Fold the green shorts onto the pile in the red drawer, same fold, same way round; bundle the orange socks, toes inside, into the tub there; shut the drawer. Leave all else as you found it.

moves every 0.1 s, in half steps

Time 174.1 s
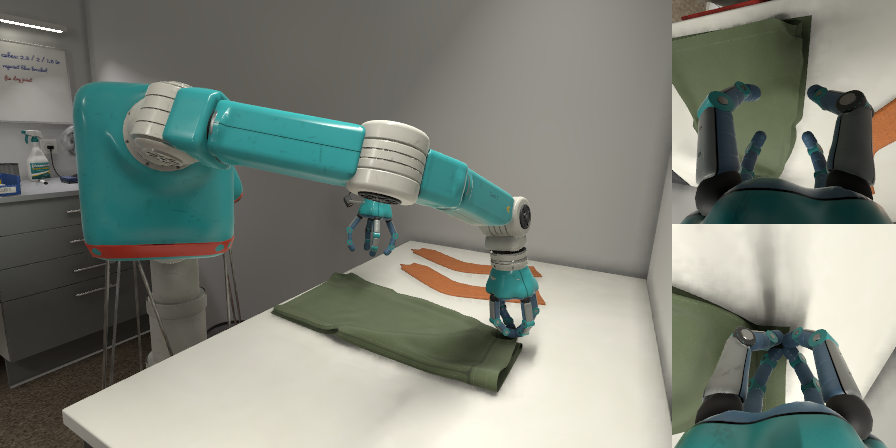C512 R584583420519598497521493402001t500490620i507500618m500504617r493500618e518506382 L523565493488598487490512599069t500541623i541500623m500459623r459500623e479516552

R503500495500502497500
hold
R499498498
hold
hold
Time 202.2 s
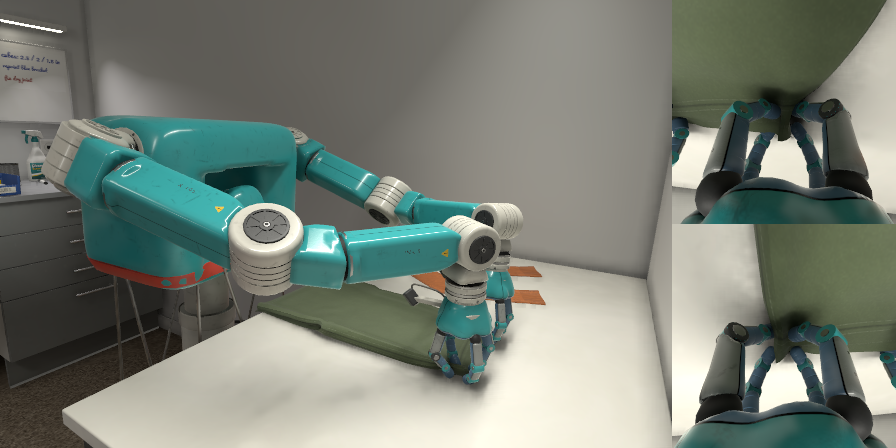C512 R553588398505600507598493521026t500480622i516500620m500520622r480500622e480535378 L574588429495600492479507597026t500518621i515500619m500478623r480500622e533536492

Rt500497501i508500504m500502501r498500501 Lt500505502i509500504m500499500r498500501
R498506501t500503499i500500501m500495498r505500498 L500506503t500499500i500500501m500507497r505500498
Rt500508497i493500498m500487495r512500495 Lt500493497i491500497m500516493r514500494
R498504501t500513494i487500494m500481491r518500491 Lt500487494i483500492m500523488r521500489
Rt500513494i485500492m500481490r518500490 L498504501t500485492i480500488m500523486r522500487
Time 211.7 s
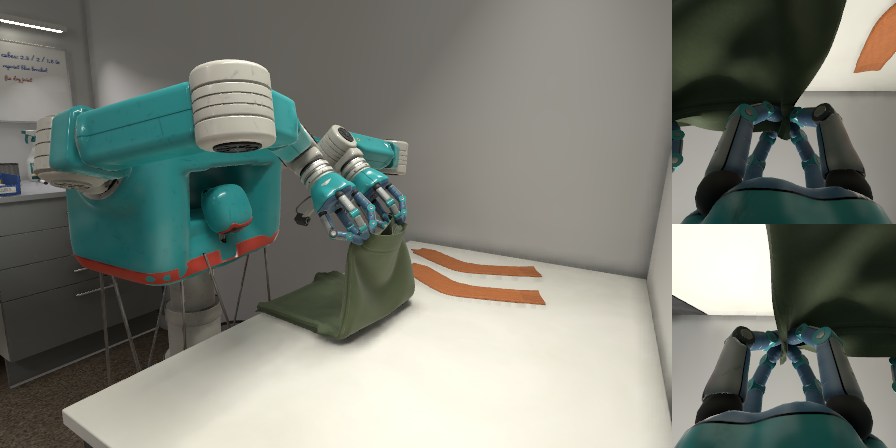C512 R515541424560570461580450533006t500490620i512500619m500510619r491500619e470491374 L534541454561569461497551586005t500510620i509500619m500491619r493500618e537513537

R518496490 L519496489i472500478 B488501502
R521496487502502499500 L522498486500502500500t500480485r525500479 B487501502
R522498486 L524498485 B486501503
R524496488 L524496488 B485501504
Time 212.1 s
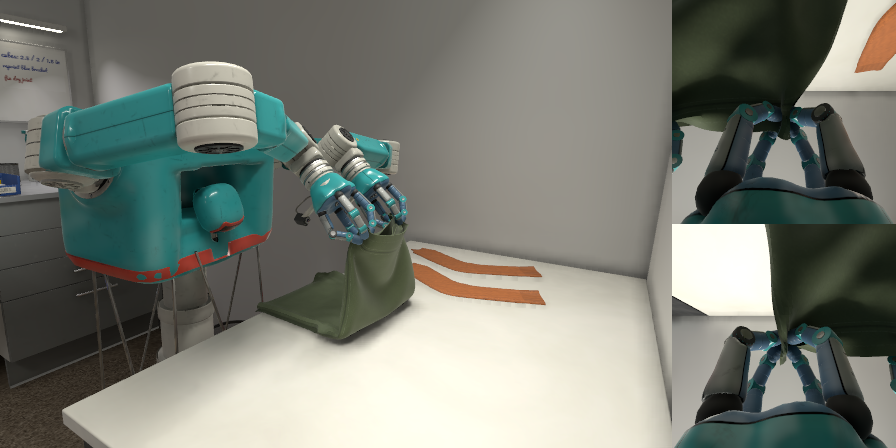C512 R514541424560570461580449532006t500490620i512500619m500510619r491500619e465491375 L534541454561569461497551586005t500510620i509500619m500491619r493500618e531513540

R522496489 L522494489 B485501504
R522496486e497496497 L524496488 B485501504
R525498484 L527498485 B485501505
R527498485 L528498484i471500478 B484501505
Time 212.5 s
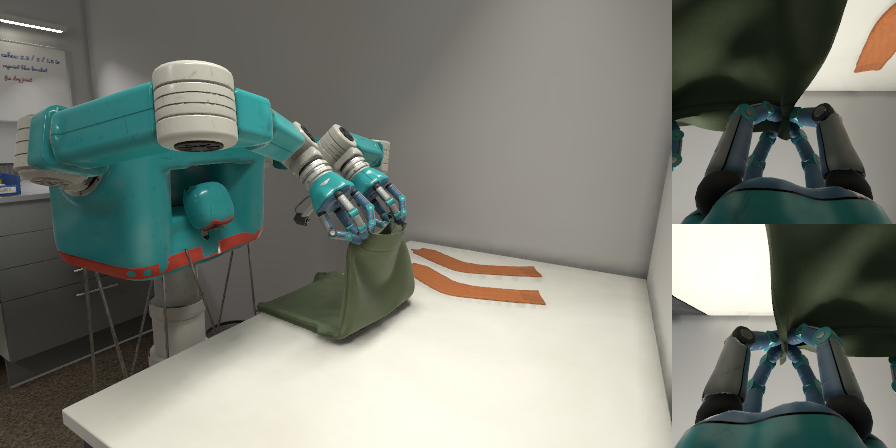C512 R514541424560570461580449533006t500490620i512500619m500510619r491500619e458491377 L534541454561569461497551586005t500510620i509500619m500491619r493500618e525512542

R525498486499502498500 L527498485 B484501506
R525496486 L525496486499502498500 B483501506
R528496487 L528496484 B483501506
R528496487 L528496484 B483501507
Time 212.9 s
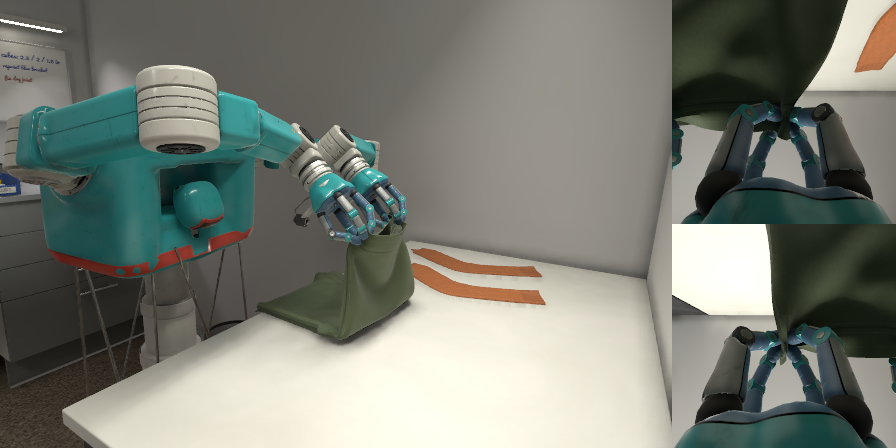C512 R514541424560569460580449532006t500490620i512500619m500510619r491500619e452492380 L534541454561569461498551586005t500510620i509500619m500491619r493500619e518513544

R528496484 L528498484 B483501508
R530496485 L530498485 B483501509
R528496487 L530496485 B483501509
R527496485500502500500 L527496485500502500500 B482501509
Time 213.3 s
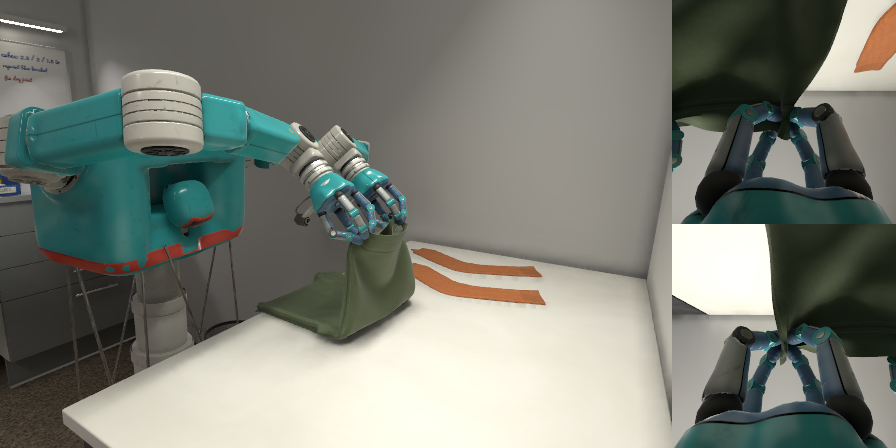C512 R514541424561569461580449533006t500490620i512500619m500510619r491500619e446493383 L534541454561569461497551586005t500510620i509500619m500491619r493500619e511513546

R527496482 L528496484e501492489 B482501509
R527496485 L530496485 B483501510
R530498485 L531496484 B483501511
R530498485e502498506 L528496484m500528478 B483501511
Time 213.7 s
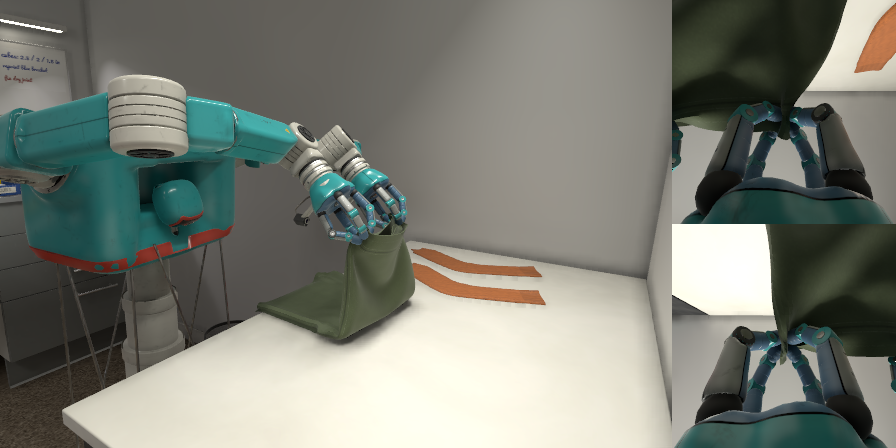C512 R514541424560570461580449532006t500490620i512500619m500510619r491500619e440494386 L534541454561569461497551586005t500510620i509500619m500491619r494500618e504512547

R525496486 L527496485 B483501511
R527496485 L527498485500502500500 B483501511
R527498485500502500500 L528498484 B483501511
R527496485 L528496484 B483501512
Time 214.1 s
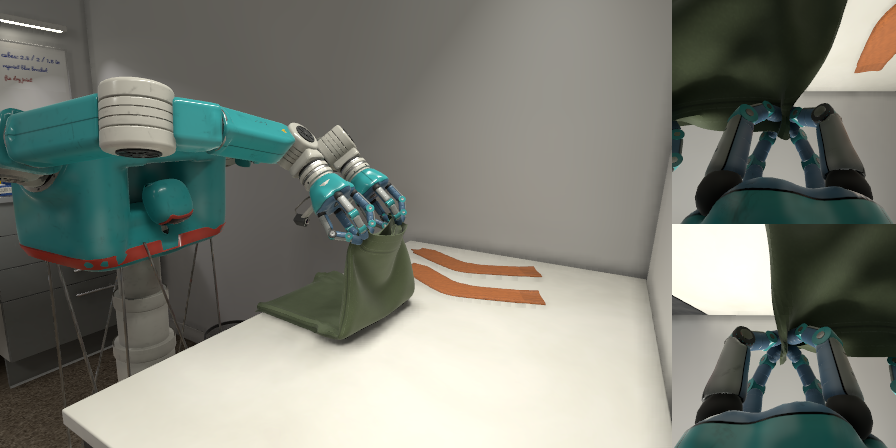C512 R514541424560569461580449533006t500490620i512500619m500510619r491500619e434494391 L534541454560569461497551586005t500510620i509500619m500491619r494500618e497512547

R524496485 L525496486 B484500512
R524496485 L524496485 B485500512
R524496485 L525496484 B485501510
R523496483500502500500 L524496482500502500500 B485501510
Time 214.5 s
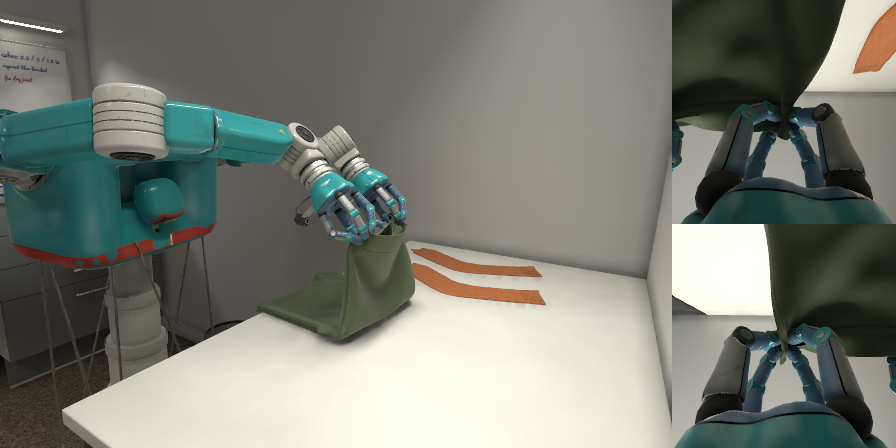C512 R514541424560570461580449533006t500490620i512500619m500510619r491500619e429495395 L534541455561569461497551586005t500510620i509500619m500491620r494500618e489512546

R520496483 L521496482 B485501510
R522498486 L522496486 B486501510
R521496487 L521496487500502497500 B486501510
R519496489500502500500 L521498487 B487501510
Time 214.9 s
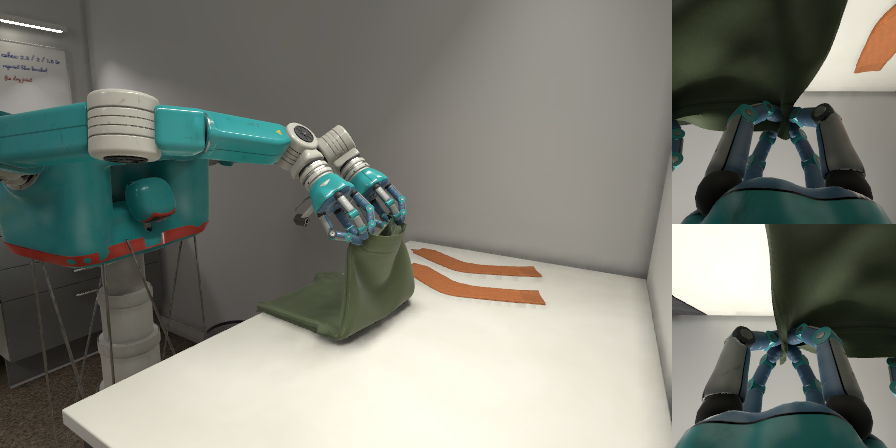C512 R514541424560570461580449533006t500490620i512500619m500510619r491500619e425497400 L534541454561569461497551586005t500510620i509500619m500491620r494500618e483512545

R518494487 L518496487 B488501510
R518496487 L518496487 B488501509
R515498487 L518496487 B489501508
R514496488499502498500 L515496487500502500500 B490501508
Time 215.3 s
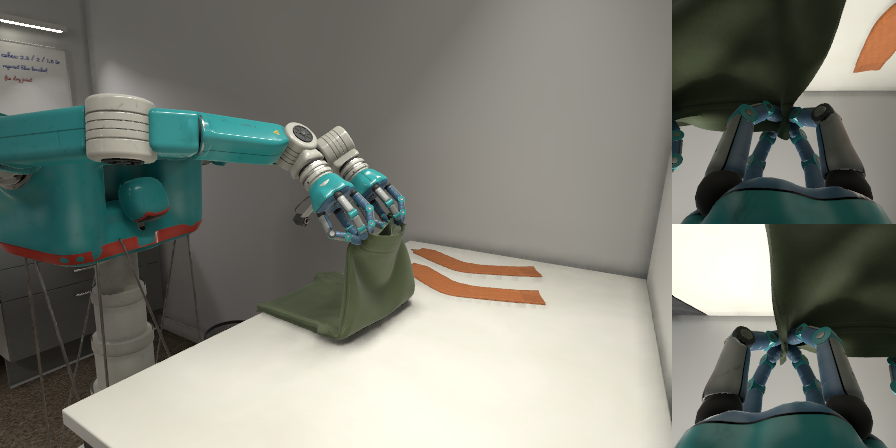C512 R514541424560570461580449533006t500490620i512500619m500510619r491500619e422498404 L534541455561569461497551586005t500510620i510500619m500491620r494500618e477511543

R514496488 L516498489 B490501507
R511496488 L514496488 B491501507
R509496489 L509494489 B492501507
R511498491 L511496491 B492501506
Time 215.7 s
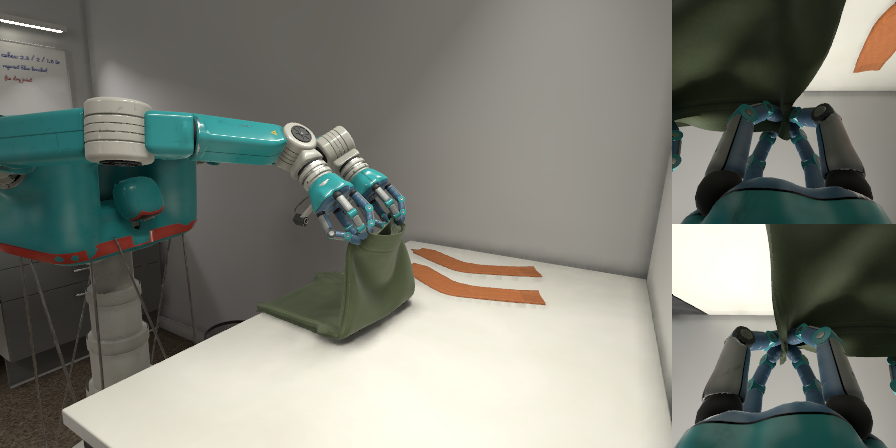C512 R514541424560569461580449533006t500490620i512500619m500510619r491500619e420499407 L534541455561569461497551586005t500510620i509500619m500491620r494500619e472511541

R509496492500502500500 L509498489500502500500 B493502505
R506496492 L508496491 B494502505
R506496492 L508498493 B494502504
R505496493 L506498495 B495502504
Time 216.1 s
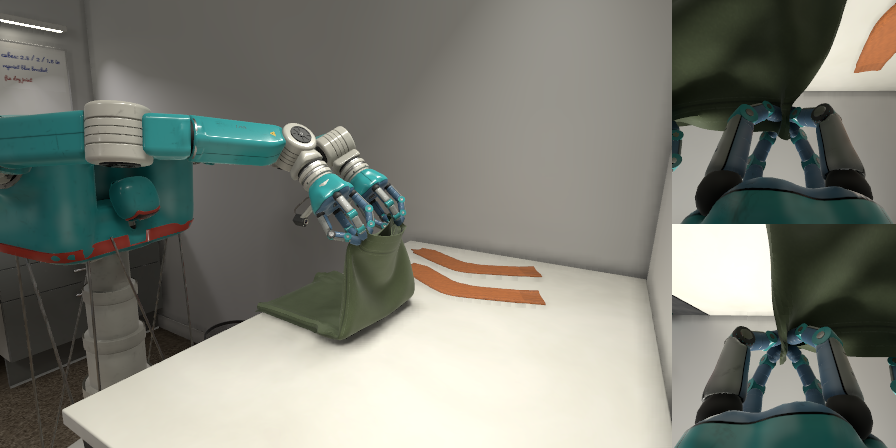C512 R514541424560569461580449533006t500490620i512500619m500510619r491500619e418499410 L533541454561569461497551586005t500509620i509500619m500491620r494500619e468511539

R503496495 L503496495 B496502504
R505498496 L503496495
R500496497 L500496494 B498502502
R499496496500502500500 L499496496500502500500
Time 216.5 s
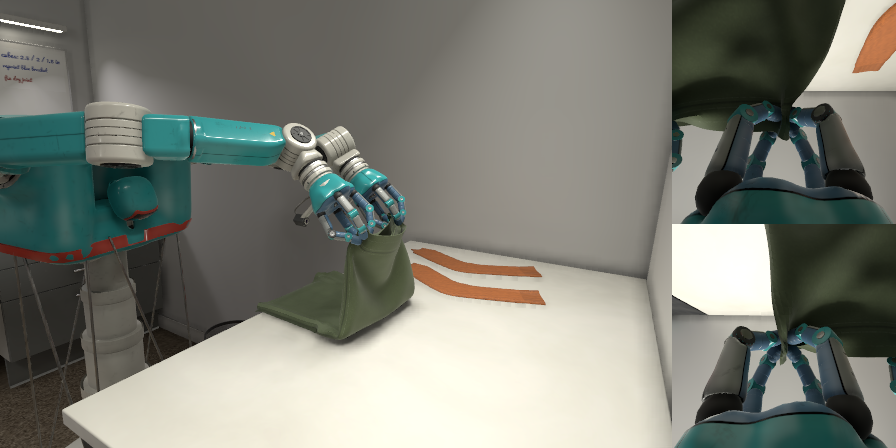C512 R514541425560569461580449533006t500490620i512500619m500510619r491500619e417500411 L534541455561569461497551586005t500509620i510500619m500491620r494500619e465511538

R495496494 L497496497m500529476
L500496497i471500477
R497498497 L500498497
L496496498
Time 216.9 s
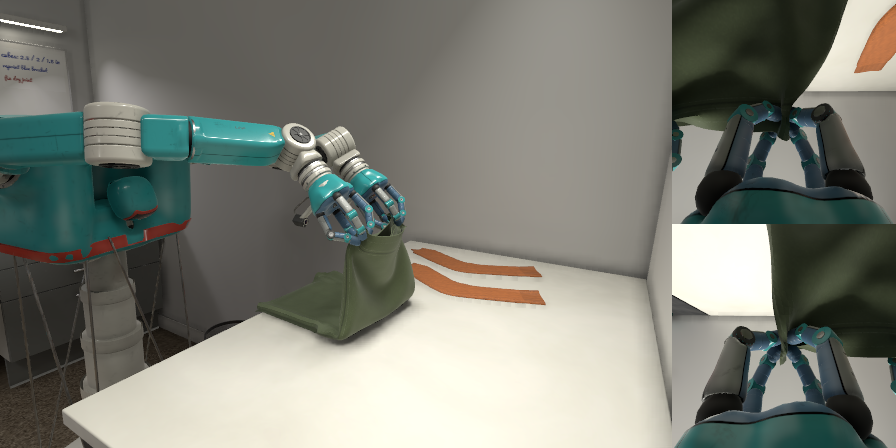C512 R514541424560570461580449532006t500490620i512500619m500510619r491500619e417500411 L533541454561569461497551586005t500509620i510500619m500491620r494500619e465511537

hold
hold
hold
hold
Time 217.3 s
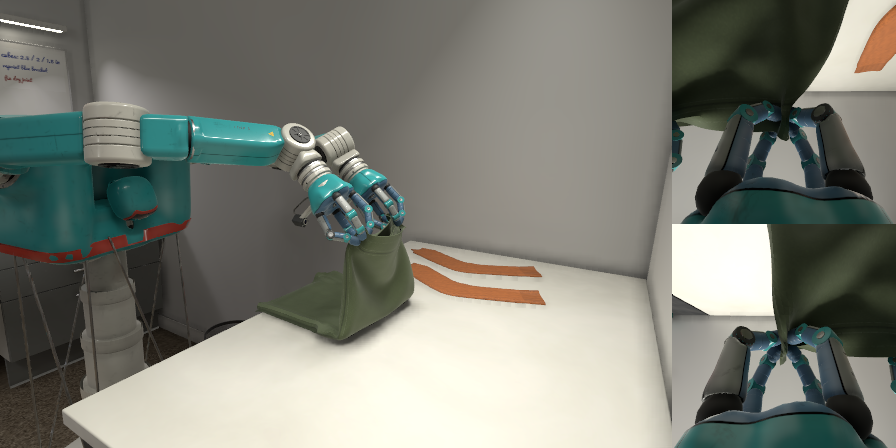C512 R513541424560570461580449532006t500490620i512500619m500510619r491500619e417500411 L533541454561569461497551586005t500509620i510500620m500491620r494500618e465511537

R497494500
hold
R498496501 B500500500
hold
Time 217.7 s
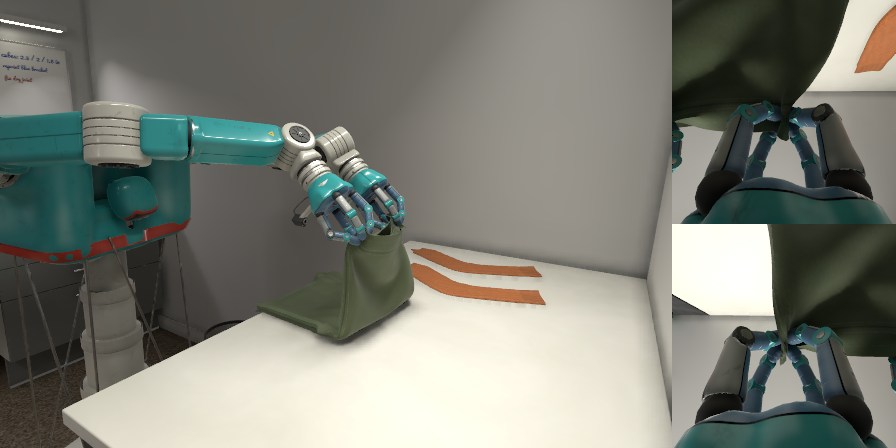C512 R513541424560570461580449532006t500490620i512500619m500510619r491500619e417500411 L533541454561569461497551586005t500509620i510500620m500491620r494500618e465511537

hold
hold
hold
hold
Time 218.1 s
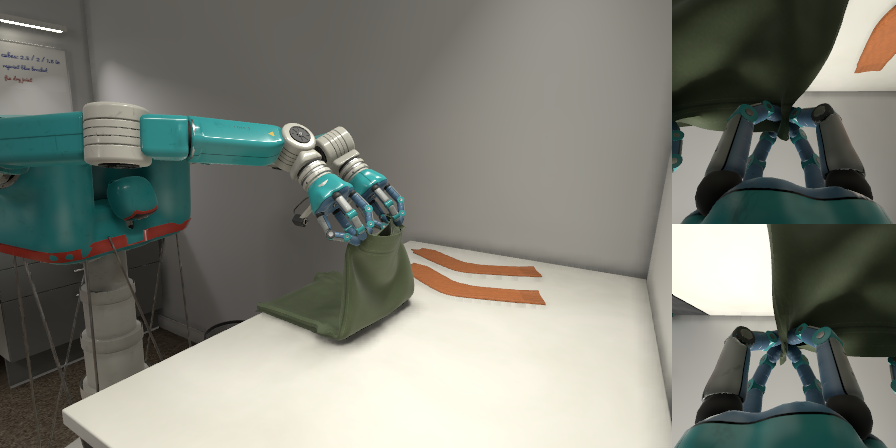C512 R514541424560569461580449532006t500490620i512500619m500510619r491500619e417500411 L533541454561569461497551586005t500509620i510500620m500491620r494500618e465511537

hold
R494494502 L494492502
R493488504499500498500 L493488504499500498500
R487482506498500494500 L488482508496500495500
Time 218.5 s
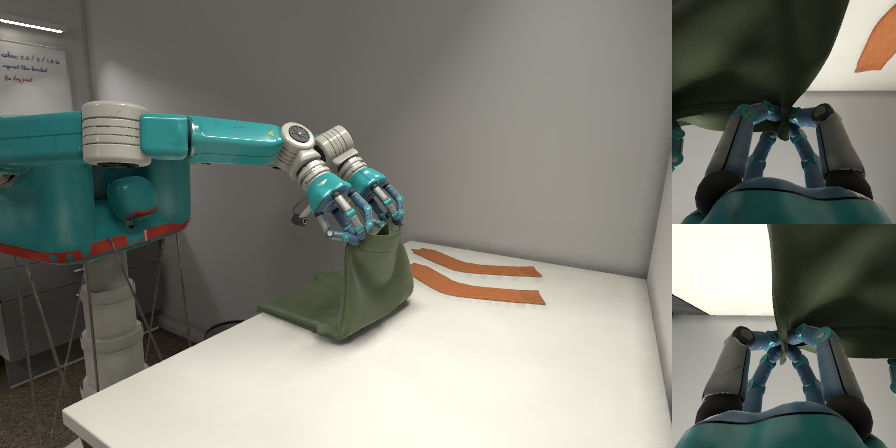C512 R513540424560569460580449533006t500490620i512500619m500510619r491500619e417499410 L533540454561569461498551586005t500509620i510500620m500491620r494500618e465510538

R482478510496500493500 L482478510495500494500
R476474512495500494500 L476474512496500493500
R472470516495500491500 L472472516495500491500
R469474519494500490500 L469474522494500490500
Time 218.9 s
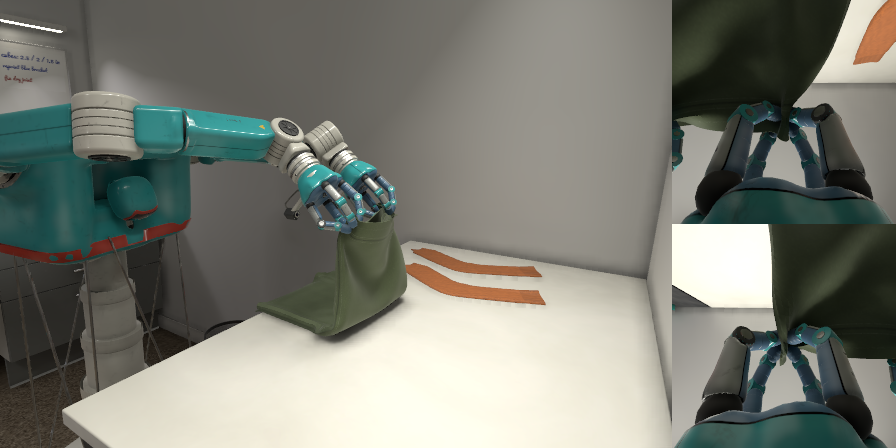C512 R509536427564564458577446535006t500490620i512500619m500510619r491500619e415496406 L528536457565564458501554584005t500509620i510500620m500491620r494500618e467510546

R466480521494500490500 L466480521492500491500
R464488523494500490500 L464488523492500491500
R461494523494500490500 L461496523494500490500
R463500524494500490500e497490497 L461498523494500490500
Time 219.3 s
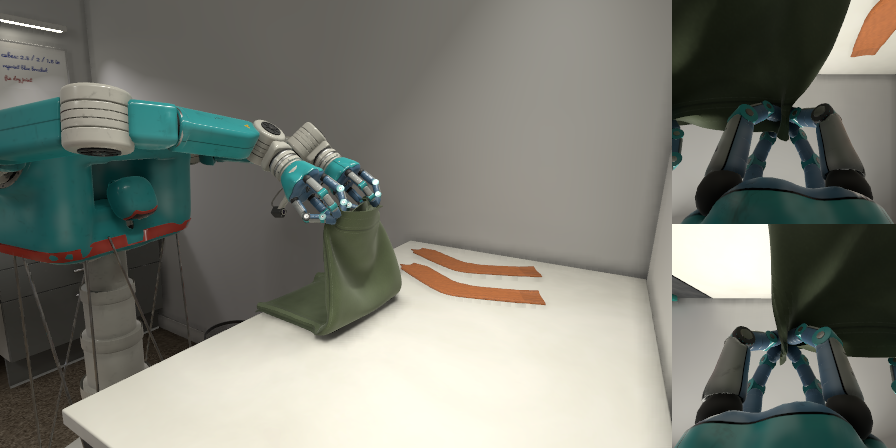C512 R501533431569557455572442538006t500490620i512500619m500510619r491500619e414494403 L521533462569557455505558581005t500509620i510500619m500491620r494500618e468512555

R461502525494500490500e499494498 L460502524494500490500
R460502524494500490500e500498500 L461502525494500490500
R460504524495500491500 L461504525494500490500e499512535
R463510524495500494500 L463510524493500492500
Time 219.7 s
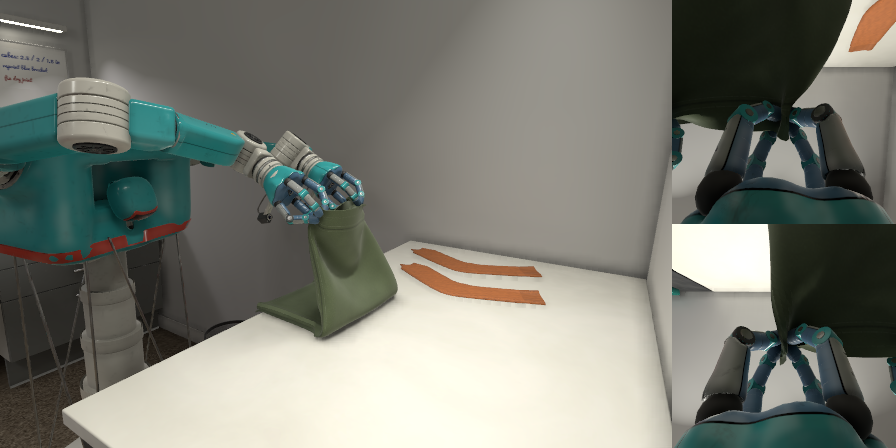C512 R493535436573549453567438540006t500490620i512500619m500510619r491500619e413493403 L513535467573549453509561578005t500509620i510500619m500491620r494500618e469516564

R464512523495502494500 L466512521495500494500
R466520521495502494500 L466520521498500494500
R467522520496500493500 L467522520496500493500
R467526520496500493500 L466524519495500494500
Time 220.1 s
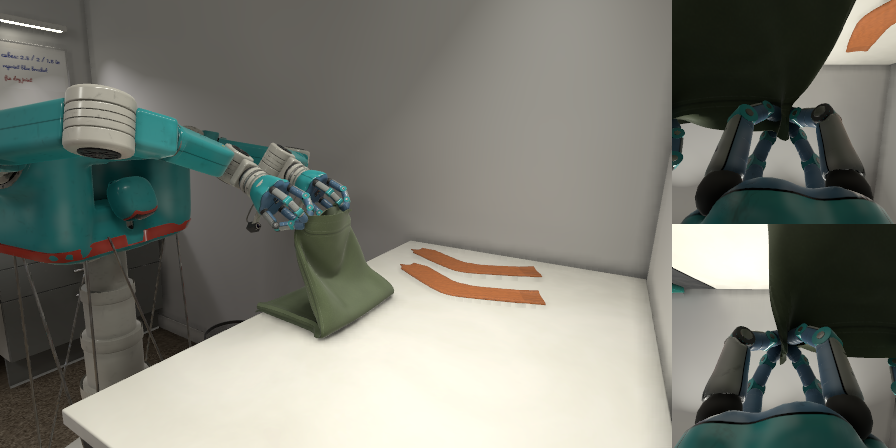C512 R486539441575544451564436542006t500490619i511500619m500510619r491500619e414496405 L506539471575544451513564576005t500509620i510500619m500491620r494500618e468521569

R467526520496500495500 L467526520496500495500
R469526519496500495500 L470526520498500494500
R472526519498500494500 L470526518498500494500
R473526518498500494500 L472526516496500495500
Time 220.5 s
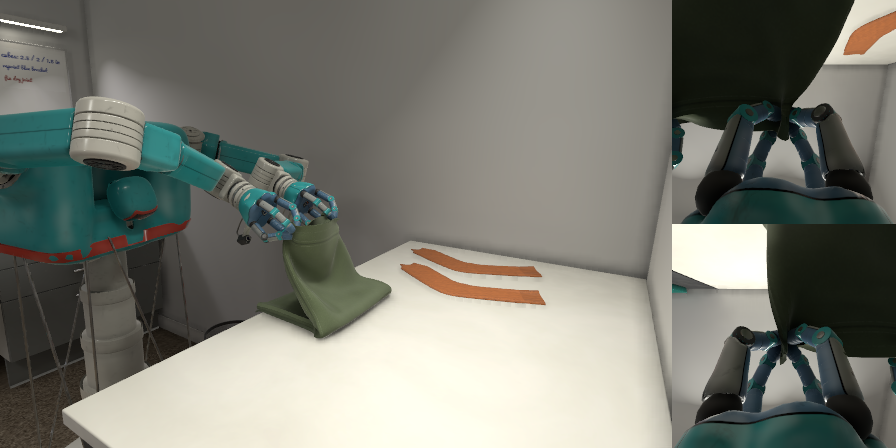C512 R480545445577539450562435544006t500490619i511500619m500510619r491500619e416500407 L500545475577539450515565575005t500509620i510500619m500491620r494500618e466527574

R473526515 L475524514496500495500
R478520514497500497500 L479520513e493516511
R484516511 L484516509497500497500e495510507
R490512506499500498500 L488510508
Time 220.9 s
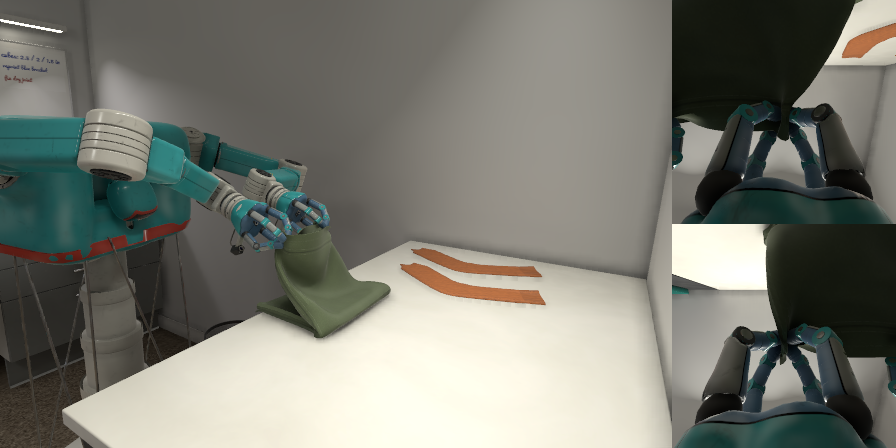C512 R476550448578537450560434545006t500490619i511500619m500510619r491500619e417504409 L495550478578536449517566573005t500509620i510500619m500491620r494500618e464531576

R493506504 L492506507
R494500502
hold
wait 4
R500496500 L499498498
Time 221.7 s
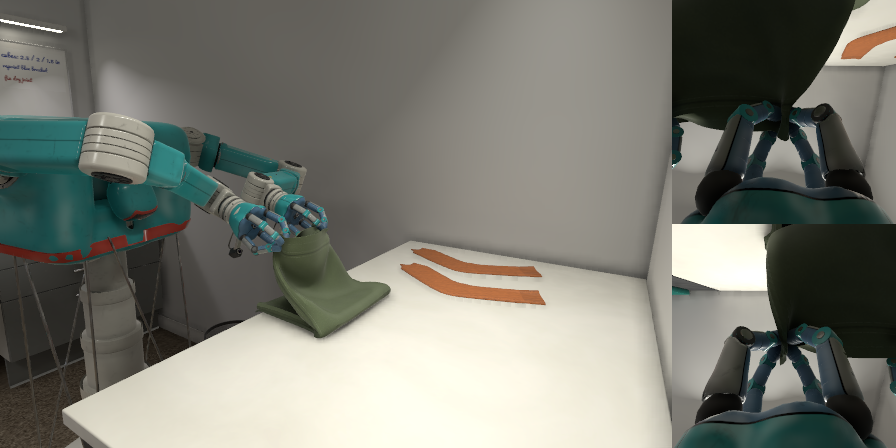C512 R475552449578536450560434546006t500490619i511500619m500510619r491500619e417505410 L495552479578536449517566573005t500509620i510500619m500491620r494500618e464532577

R503498500 L502498499 B498500500
R506498498 L506496498 B496500500
R507496496 L509494498 B494500500
R513496494e501496504 L512496495 B492500500
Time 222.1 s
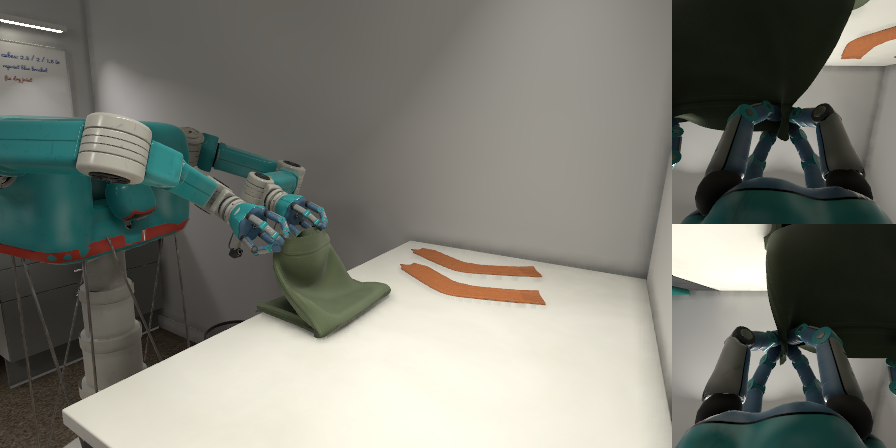C512 R475552449578536450560434546006t500490619i511500619m500510619r491500619e415505410 L495552479578536449517566573005t500509620i510500619m500491620r494500618e462532577

R516496494e501494504 L515498493 B491500500
R519496494499500498500 L519496492 B489500500
R522498492 L522496492 B487500500
R522498492 L522496492 B486500500
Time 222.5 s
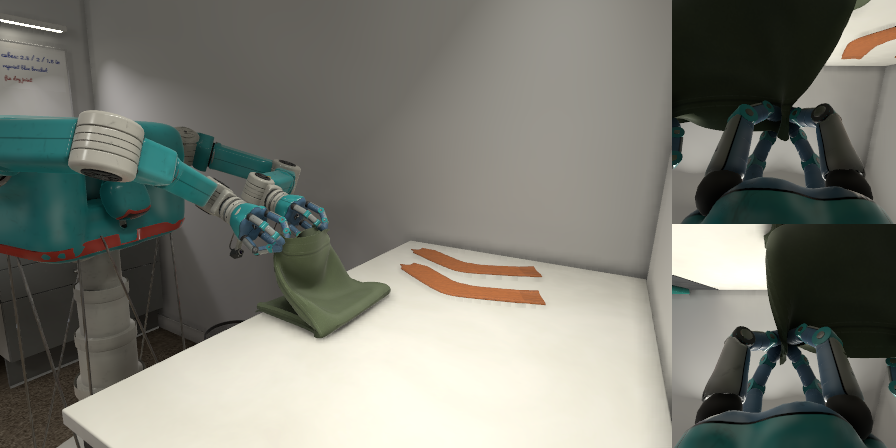C512 R475552448578536449560434546006t500490619i511500619m500510619r491500619e411504412 L495552478578536449517566573005t500509620i510500619m500491620r494500618e458531578

R523496490 L523496490 B486500500
R525496489 L526498491 B485500500
R528498489 L528498489 B484500500
R526496491 L526496491 B484500501
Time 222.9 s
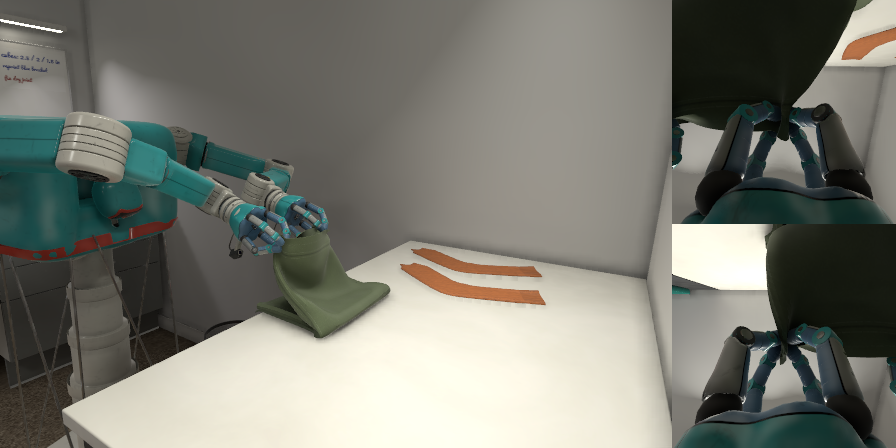C512 R475552448578536449560434546006t500490619i511500619m500510619r491500619e405505414 L495552478578536449517566573005t500509620i510500619m500491620r494500618e453531578

R528496492 L528494492 B484500501
R529496491 L529496491 B484500501
R526496491e501498504 L526498491 B485500501
R523496490e501498504 L522496492 B486500501
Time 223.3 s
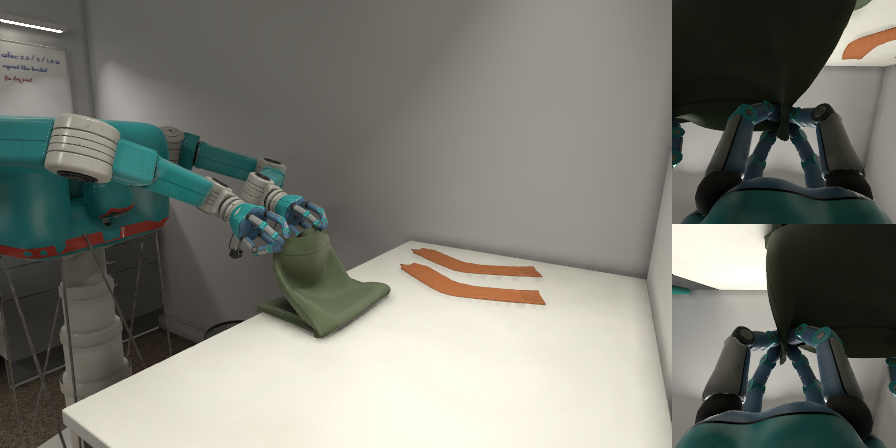C512 R475552449578536449560434546006t500490619i511500619m500510619r491500619e399505418 L495552479578536449517566573005t500509620i510500619m500491620r494500618e447530578

R523496490e501500504 L522496492 B487500501
R520498493e501504504 L520496493 B488500501
R518498493e501502504 L518498493 B489500501
R513496494 L513498494 B491500501
